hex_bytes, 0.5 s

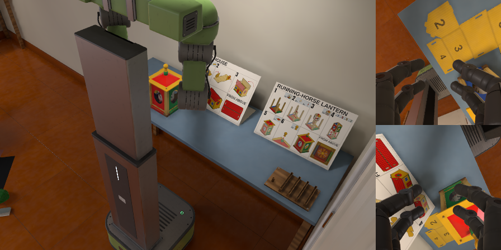R 67 840 1318, 0 100 0, -94 0 -34, 45, tips 19 -30 147, 18 30 147, -18 30 147, -18 -31 147. L -346 878 1553, 0 100 0, 95 0 32, 39, tips 18 28 146, 18 -27 147, -18 -27 147, -18 27 147. Base. Camera 1160, 3 68 74, 100 -4 0

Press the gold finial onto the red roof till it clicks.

done
